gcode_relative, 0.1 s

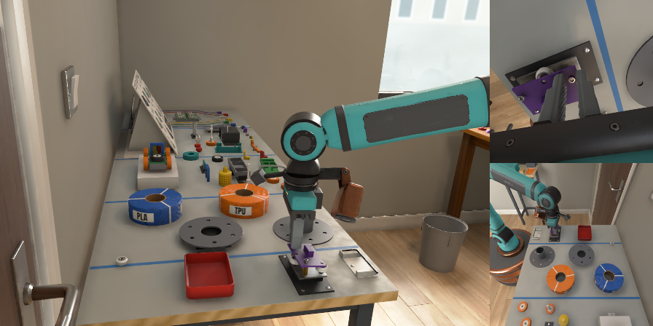R 619 -150 61, 0 -1 -100, -4 -100 1, 14. Base. Camera 818 615 494, -11 -94 -32, -99 10 4

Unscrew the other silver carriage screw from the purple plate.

G4 P0
